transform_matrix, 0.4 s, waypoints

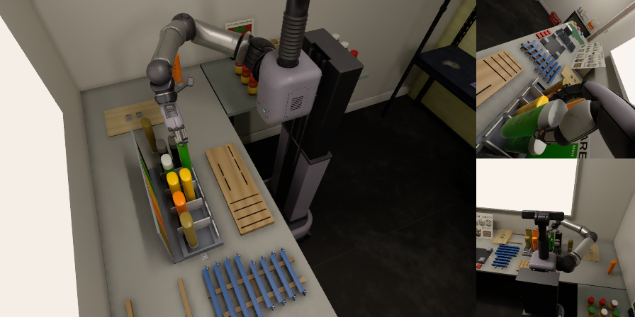R 425 39 262, -1 0 -100, 5 100 0, 44, tips 13 9 104, 21 65 105, 5 68 105, -8 36 47. Base. Camera 495 666 955, -24 -55 -80, -93 37 1
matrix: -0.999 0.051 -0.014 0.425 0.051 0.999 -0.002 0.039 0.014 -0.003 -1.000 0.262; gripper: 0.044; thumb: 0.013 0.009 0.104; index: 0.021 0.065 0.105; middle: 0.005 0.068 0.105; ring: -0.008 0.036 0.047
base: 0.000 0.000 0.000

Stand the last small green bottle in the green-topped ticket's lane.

matrix: -1.000 -0.007 -0.006 0.443 -0.007 1.000 -0.006 0.039 0.006 -0.006 -1.000 0.186; gripper: 0.030; thumb: 0.014 0.038 0.098; index: 0.018 0.051 0.102; middle: 0.005 0.053 0.101
